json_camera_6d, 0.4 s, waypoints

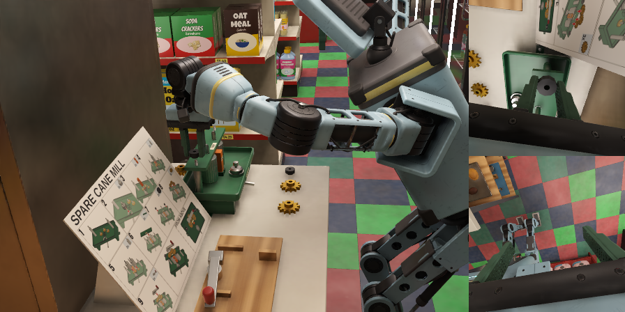R 301 -389 1774, 7 90 44, 18 -44 88, 110. L -102 -11 1329, 7 90 44, -95 -7 30, 29. Base. Camera 741, -7 -90 -44
{"right": {"position": [0.301, -0.389, 1.774], "rotation": [-0.982, -0.019, 0.188, 0.177, -0.440, 0.880], "gripper": 0.110}, "left": {"position": [-0.102, -0.011, 1.329], "rotation": [-0.297, 0.438, -0.849, -0.952, -0.068, 0.298], "gripper": 0.029}, "base": [0.000, 0.000, 0.000]}

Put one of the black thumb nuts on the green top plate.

{"right": {"position": [0.301, -0.389, 1.774], "rotation": [-0.982, -0.019, 0.188, 0.178, -0.439, 0.881], "gripper": 0.110}, "left": {"position": [-0.105, -0.009, 1.329], "rotation": [-0.296, 0.435, -0.850, -0.953, -0.071, 0.296], "gripper": 0.000}, "base": [0.000, 0.000, 0.000]}
